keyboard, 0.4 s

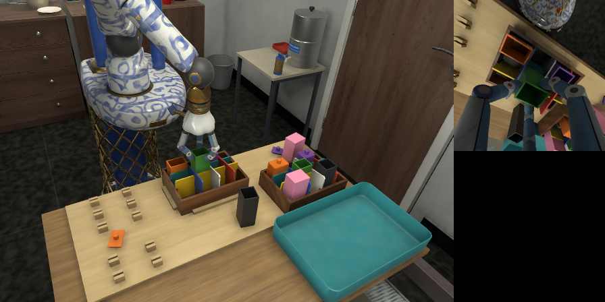R -48 604 770, 0 100 0, 87 0 50, 37, tips 0 -24 146, 24 14 146, -24 14 146. Base. Camera 758, 3 61 79, 100 -6 0

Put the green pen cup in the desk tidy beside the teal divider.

> f9 x15
